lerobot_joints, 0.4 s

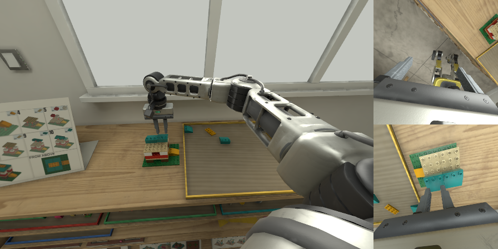R joints 91 33 -89 75 -90 91 70, 539 -193 121, 0 0 -100, 48 88 0, 24. L joints -12 141 44 101 144 -97 41, 338 221 397, 0 0 -100, 0 -100 0, 110. Torso joints 387. Base. Head -33 35. Camera 114 -48 457, 69 -45 -57, -54 -84 0
{"right_j1.pos": 90.6, "right_j2.pos": 33.2, "right_j3.pos": -89.1, "right_j4.pos": 74.8, "right_j5.pos": -90.0, "right_j6.pos": 91.4, "right_j7.pos": 70.2, "right_grip.pos": 22, "left_j1.pos": -12.3, "left_j2.pos": 141.3, "left_j3.pos": 44.0, "left_j4.pos": 100.6, "left_j5.pos": 143.7, "left_j6.pos": -97.3, "left_j7.pos": 40.8, "left_grip.pos": 100, "t1.pos": 387.0, "forward.pos": 0.0, "left.pos": 0.0, "turn_left.pos": 0.0, "pan.pos": -33.0, "tilt.pos": 35.0}

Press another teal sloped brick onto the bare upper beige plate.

{"right_j1.pos": 89.2, "right_j2.pos": 33.4, "right_j3.pos": -89.5, "right_j4.pos": 74.9, "right_j5.pos": -90.7, "right_j6.pos": 90.0, "right_j7.pos": 70.2, "right_grip.pos": 22, "left_j1.pos": -12.2, "left_j2.pos": 141.3, "left_j3.pos": 44.1, "left_j4.pos": 100.6, "left_j5.pos": 143.7, "left_j6.pos": -97.3, "left_j7.pos": 40.8, "left_grip.pos": 100, "t1.pos": 387.0, "forward.pos": 0.0, "left.pos": 0.0, "turn_left.pos": 0.0, "pan.pos": -33.0, "tilt.pos": 35.0}
